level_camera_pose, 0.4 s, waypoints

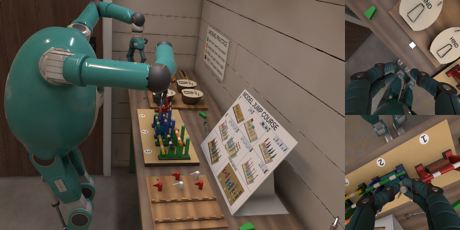R -7 546 1286, -1 100 0, 26 0 97, 2, tips 0 -11 145, 12 7 146, -12 9 147. L -149 497 1647, 1 100 0, 80 -1 -60, 28, tips 0 23 145, 12 -22 146, -12 -22 147. Base. Camera 685, 4 42 90, 100 -9 0
R498636571499600500526500597002t500500500i500500500m500500500 L463624662501600500580499440028t500500500i500500500m500500500 B500500500

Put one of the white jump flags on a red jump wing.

R504632595500600500471500596000t500507497i500495498m500492497 Lt500501500
